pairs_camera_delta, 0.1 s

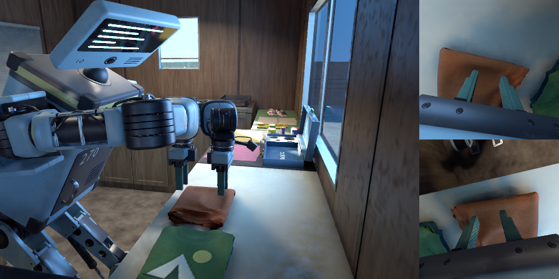R -86 137 918, -1 98 21, 21 -20 96, 40. L 40 147 886, 0 98 21, -22 21 -95, 41. Base. Camera 1256, -1 -96 -27

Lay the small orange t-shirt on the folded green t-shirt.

R: position x=+8 y=-7 z=+35 rotation rx=-1.0 ry=+0.0 rz=+0.0 | L: position x=+8 y=-6 z=+36 rotation rx=-1.0 ry=-0.2 rz=+0.5 | base forward=+0 left=+0 turn_left=+0.0
